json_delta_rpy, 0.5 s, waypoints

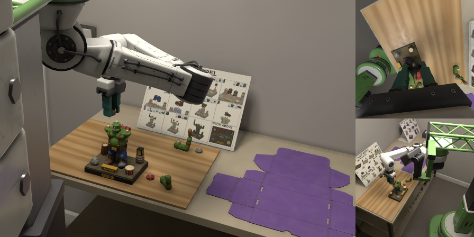R 676 -70 1042, 0 0 -100, 86 -51 0, 33. Base. Camera -626 -253 1651, 90 -3 -43, 0 -100 7

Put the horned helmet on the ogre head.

{"arm": {"position": {"x": -61.2, "y": -24.1, "z": 38.9}, "rotation": {"roll": 0.2, "pitch": 0.4, "yaw": 9.5}, "grip": 0.31}, "base": {"forward": -0.2, "left": 0.3, "turn_left": 0.0}}
